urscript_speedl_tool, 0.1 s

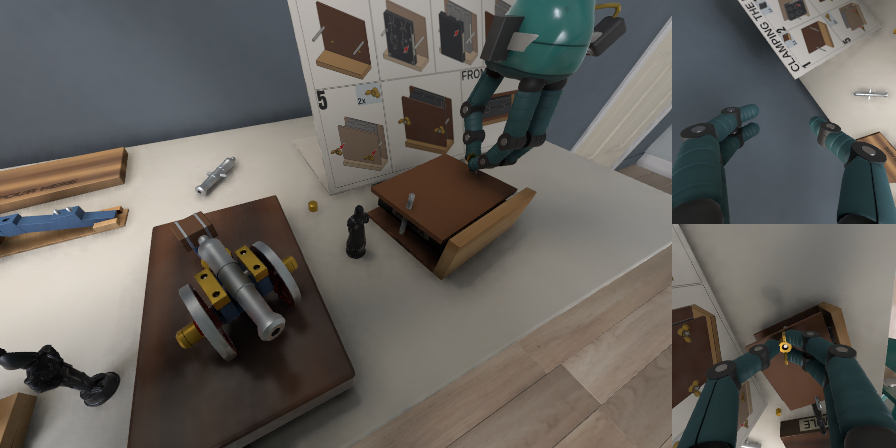R 181 152 274, 0 100 0, 21 0 -98, 4, tips 0 -13 145, 12 8 146, -12 9 146. L -113 -171 353, 17 77 62, -35 63 -69, 56, tips 0 37 146, 12 -35 147, -12 -36 147. Base. Head 15 45. Camera 225, 0 71 71, 100 0 0

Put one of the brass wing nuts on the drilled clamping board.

speedl(in_tool([0.001, -0.002, 0.025, 0.00, 0.00, 0.00]), a=5) # right
rq_move(255) # right
set_thumb([0.000, 0.000, 0.000]) # right
set_index([0.000, 0.000, 0.000]) # right
set_middle([0.000, 0.000, 0.000]) # right
speedl(in_tool([0.000, 0.000, 0.000, 0.00, 0.00, 0.00]), a=5) # left
rq_move(142) # left
set_thumb([0.000, 0.000, 0.000]) # left
set_index([0.000, 0.000, 0.000]) # left
set_middle([0.000, 0.000, 0.000]) # left
set_base([0.000, 0.000, 0.00])
set_head([0.00, 0.00])
